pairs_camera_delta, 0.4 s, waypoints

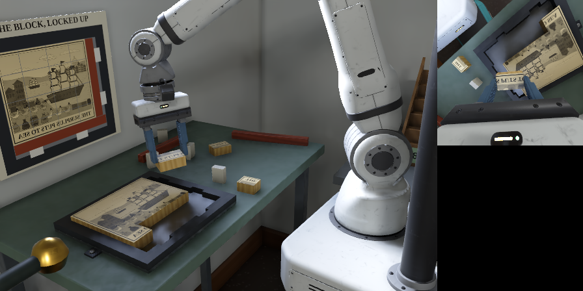R -105 16 909, 13 94 31, -90 24 -36, 57. Base. Camera 461, -4 -93 -37

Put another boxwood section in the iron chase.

position x=-7 y=+64 z=-82 rotation rx=-5.6 ry=-23.8 rz=-10.1 grip=-9 | base forward=+0 left=+0 turn_left=+0.0
